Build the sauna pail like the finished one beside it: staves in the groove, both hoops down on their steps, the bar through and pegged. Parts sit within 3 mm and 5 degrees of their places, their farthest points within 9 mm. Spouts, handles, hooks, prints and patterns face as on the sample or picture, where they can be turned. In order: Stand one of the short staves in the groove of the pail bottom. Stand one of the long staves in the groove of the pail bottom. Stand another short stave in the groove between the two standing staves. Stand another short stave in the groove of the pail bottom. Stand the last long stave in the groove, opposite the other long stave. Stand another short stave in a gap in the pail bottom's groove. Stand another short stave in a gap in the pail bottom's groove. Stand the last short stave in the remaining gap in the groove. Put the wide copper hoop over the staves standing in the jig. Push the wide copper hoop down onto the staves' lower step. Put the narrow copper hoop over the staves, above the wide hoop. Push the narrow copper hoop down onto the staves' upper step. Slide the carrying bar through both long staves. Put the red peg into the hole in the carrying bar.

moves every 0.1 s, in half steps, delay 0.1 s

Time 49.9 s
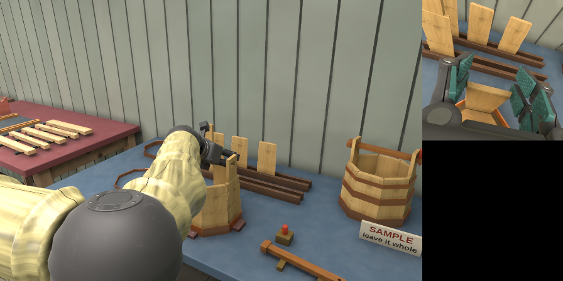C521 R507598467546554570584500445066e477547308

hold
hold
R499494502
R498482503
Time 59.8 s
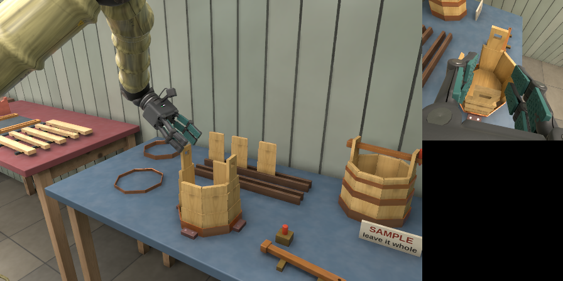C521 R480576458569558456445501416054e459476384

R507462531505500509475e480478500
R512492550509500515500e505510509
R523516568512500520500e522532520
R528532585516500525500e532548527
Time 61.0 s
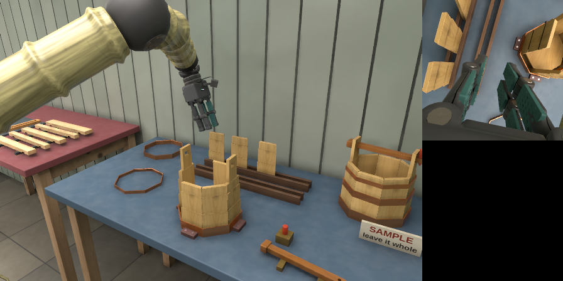C521 R495583508527595482446499416029e467499403

R526536594519498528500
R523532581517500524500
R518526565514500518500
R511518544510500513500
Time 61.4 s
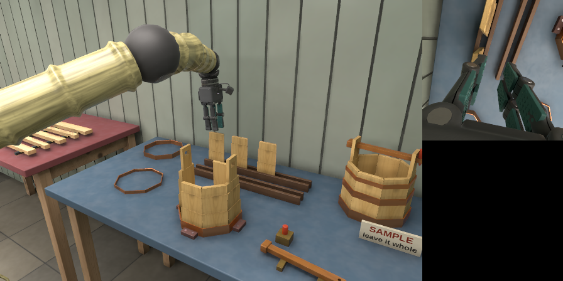C521 R500590527508599493447499416029e469516416

R508510526508500506500
hold
R499502502
hold
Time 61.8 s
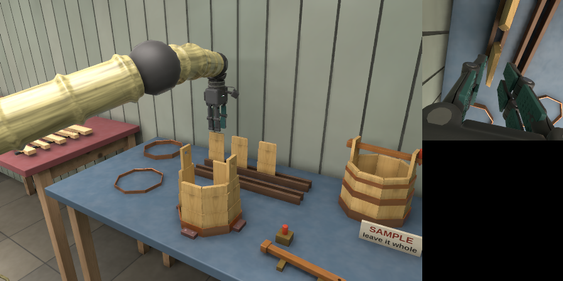C521 R503593535500600500446500416029e468522421

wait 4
R500500500
hold
hold
R498512499
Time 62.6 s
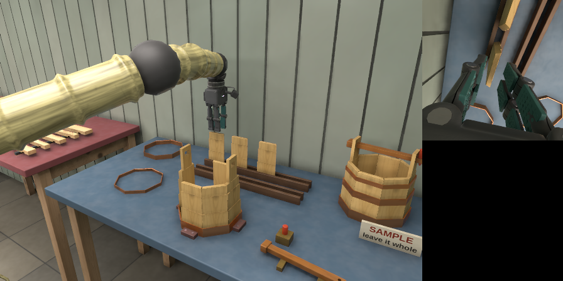C521 R503593535500600500446500416029e468522421

R497524500500498500500
R499530502
R499530502
R497528500
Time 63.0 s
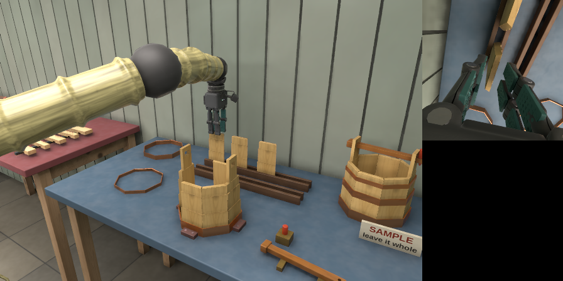C521 R503598535500600500447500415029e469524421

R497522500502500501500
R500512500
R500504500500500500471
R497498500
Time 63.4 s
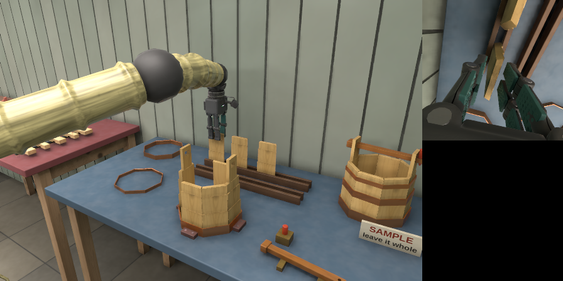C521 R503602535500600501447500415029e469527421

R497496500
hold
hold
hold
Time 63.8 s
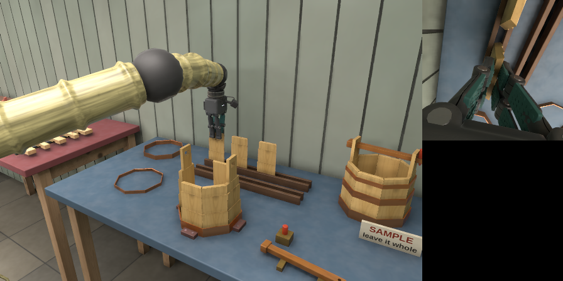C521 R503602535500600500447500415008e469526421

hold
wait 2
R500484500
R500466500
R500444500
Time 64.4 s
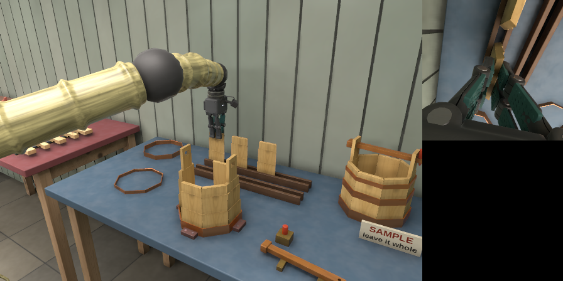C521 R503602535500600500447500415008e469526421

R498434499
R501444493500494500500
R501466483500486500500
R503484467500472500500
